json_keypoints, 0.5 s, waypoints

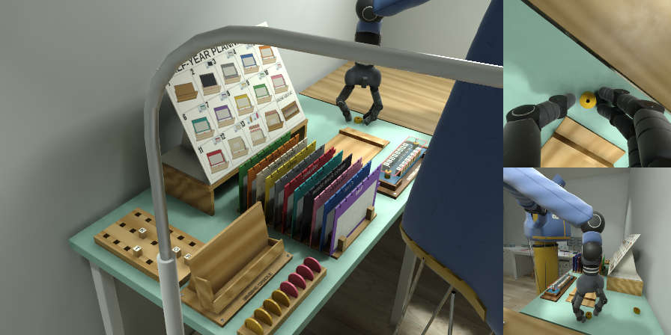R 848 -390 23, -1 1 -100, -60 -80 0, 35, tips 0 -29 176, 15 28 178, -15 28 178. Base. Camera -278 716 856, 71 -44 -56, -53 -85 0
{"arm": {"points": [849.0, -390.7, 143.3, 864.8, -367.8, 23.4, 831.8, -411.7, 23.2], "thumb": [0.0, -29.4, 176.4], "index": [15.2, 27.9, 178.2], "middle": [-15.2, 27.9, 178.2]}, "base": [0.0, 0.0, 0.000]}

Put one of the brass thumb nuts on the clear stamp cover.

{"arm": {"points": [848.4, -390.0, 140.6, 854.1, -381.0, 20.7, 842.0, -397.0, 20.6], "thumb": [0.0, -2.8, 168.5], "index": [15.2, 5.5, 172.1], "middle": [-15.2, 5.7, 172.3]}, "base": [0.0, 0.0, -0.001]}
